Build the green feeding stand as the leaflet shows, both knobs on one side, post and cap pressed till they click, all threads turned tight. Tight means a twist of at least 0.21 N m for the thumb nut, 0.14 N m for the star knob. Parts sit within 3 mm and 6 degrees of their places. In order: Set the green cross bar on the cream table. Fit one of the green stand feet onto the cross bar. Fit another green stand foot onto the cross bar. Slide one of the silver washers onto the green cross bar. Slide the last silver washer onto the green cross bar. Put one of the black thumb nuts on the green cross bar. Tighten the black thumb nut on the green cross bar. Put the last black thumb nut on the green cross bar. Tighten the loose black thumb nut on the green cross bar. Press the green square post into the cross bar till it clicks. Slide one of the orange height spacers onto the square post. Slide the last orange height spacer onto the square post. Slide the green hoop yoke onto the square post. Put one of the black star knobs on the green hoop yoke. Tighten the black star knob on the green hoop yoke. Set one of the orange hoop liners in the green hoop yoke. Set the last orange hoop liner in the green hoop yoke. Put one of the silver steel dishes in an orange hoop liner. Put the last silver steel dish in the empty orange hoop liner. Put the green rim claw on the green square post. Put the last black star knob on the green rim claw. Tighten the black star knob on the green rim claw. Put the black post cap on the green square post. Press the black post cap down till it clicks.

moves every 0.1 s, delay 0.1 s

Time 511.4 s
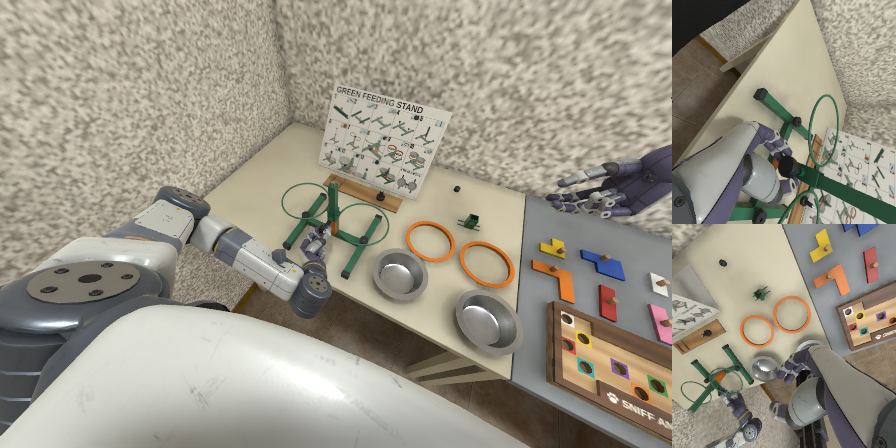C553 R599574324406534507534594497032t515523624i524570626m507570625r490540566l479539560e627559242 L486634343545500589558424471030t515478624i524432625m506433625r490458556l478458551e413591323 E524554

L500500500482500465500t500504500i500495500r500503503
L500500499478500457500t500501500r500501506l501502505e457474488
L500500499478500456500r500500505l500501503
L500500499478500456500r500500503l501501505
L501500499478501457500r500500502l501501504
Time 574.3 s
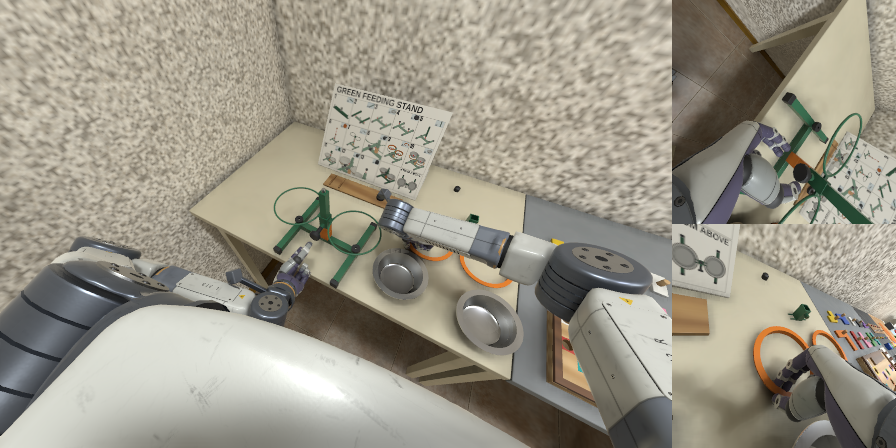C553 R555653344500600500596500529007t515534624i524555626m506556625r490540562l479539557e586579282 L474634328549500587537409479046t515483625i524423626m507423625r491460566l478461560e386595296 E524554

R500490500m500491496r500500497l501501498
R500482500
R501478500t501517494r500501497l500500498
R500480500e505487502
R500487500l500500498
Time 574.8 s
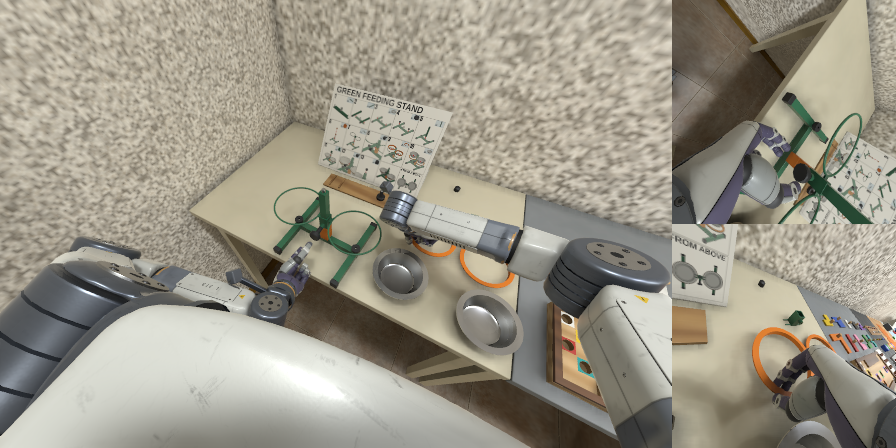C553 R555645344500600500596500529007t515534624i524555625m507556626r490541558l479540553e589574282 L474634328549500587537409479046t515483625i524423626m507423625r491460566l478461560e386595296 E524554

hold
Rt501512496i499494498m499493496r499501498l500501498 L500500500
hold
Rr500501499
Rm499493497r500502499l500501499
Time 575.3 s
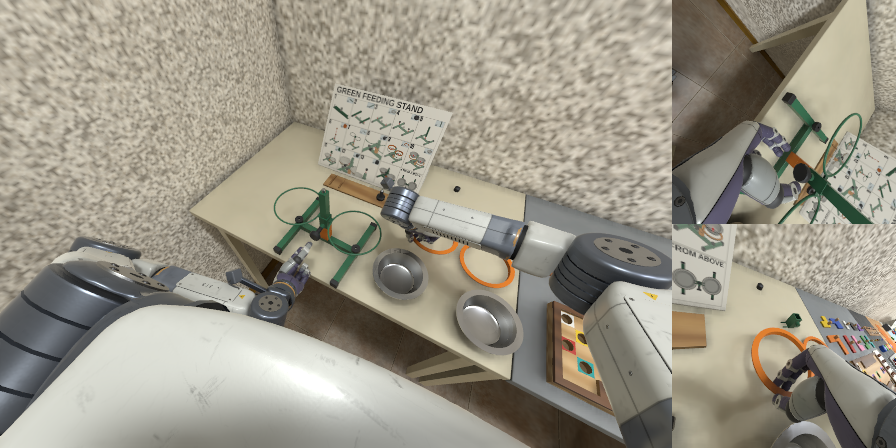C553 R555644344500600500596500529007t514534624i524555626m507556625r490542556l478541551e589573282 L474634328549500587537409479046t515483625i524423626m507423625r491460566l478461560e386595296 E524554

R500499500
R499492499500496500500
R497482498500492499500
R491472496501487499500
R484467492501483499500
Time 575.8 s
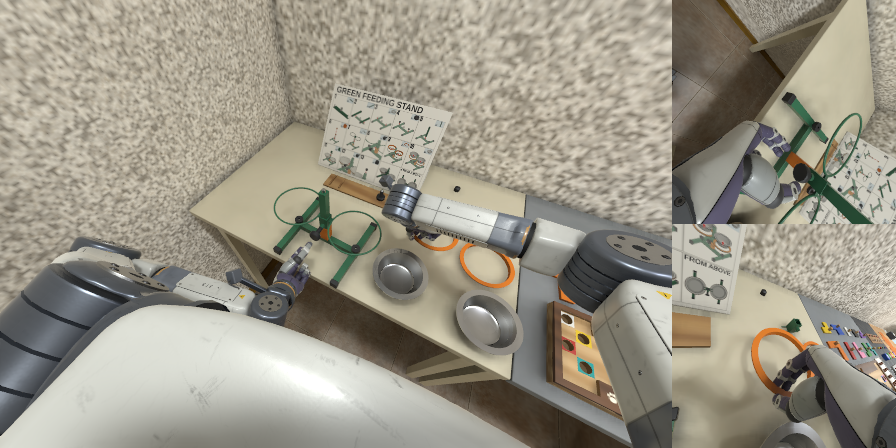C553 R553636343501600501592499540007t514534624i524555626m507557626r490543555l478542550e592569282 L474634328549500587537409479046t515483625i524423626m507423625r491460566l478461560e386595296 E524554

R477467489501482499500e506479502
R471470487500482499500e502479504
R466473484500482499500
R462477482500482499500
R460481482500482499500
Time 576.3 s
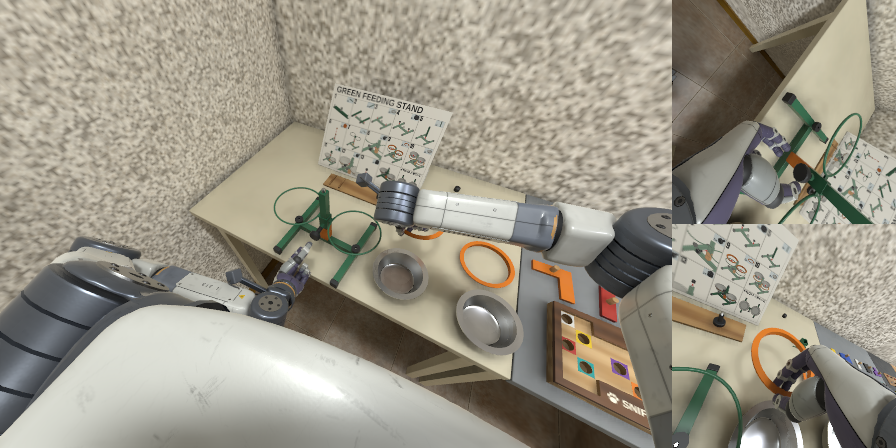C553 R536620335502600503573497569007t514534624i524555626m507557626r490543555l478542550e592560284 L474634328549500587537409479046t515483625i524423626m507423625r491460566l478461560e386595296 E524554

R460485482501482499500t502513496
R461489481501482499500e486491509
R462494481500482499500e485493509
R465499484500482499500e485496508
R469503486500482500500
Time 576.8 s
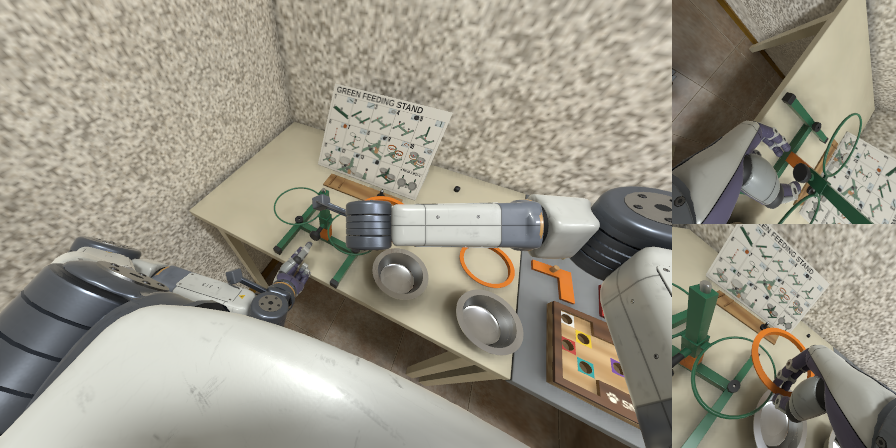C553 R515615325503600505545494589007t515534624i524555626m507557626r490543555l478542550e584556289 L474634328549500587537409479046t515483625i524423626m507423625r491460566l478461560e386595296 E524554

R475508488501482500500
R481512491501482499500
R489513494500485499500
R495511497500489500500
R499506500
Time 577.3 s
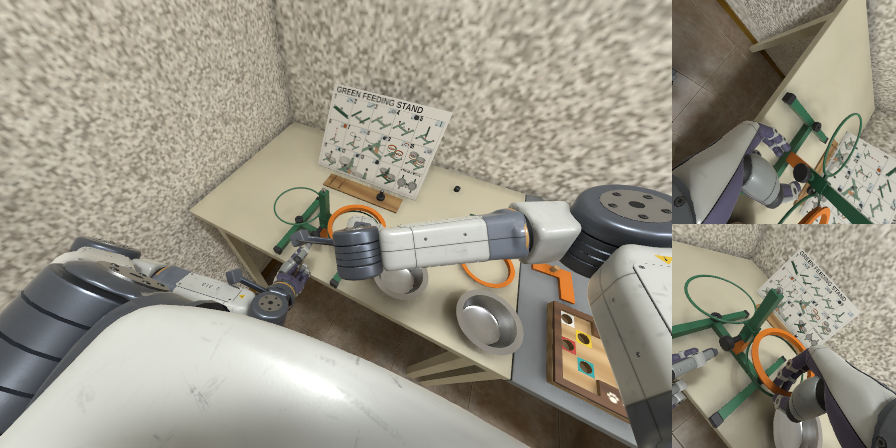C553 R506621321503600507517493598007t515534624i524555626m507557626r490543555l478542550e583558289 L474634328549500587537409479046t515483625i524423626m507423625r491460566l478461560e386595296 E524554

R500502500
R500500500500500500500
hold
hold
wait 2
R501504502501500501500
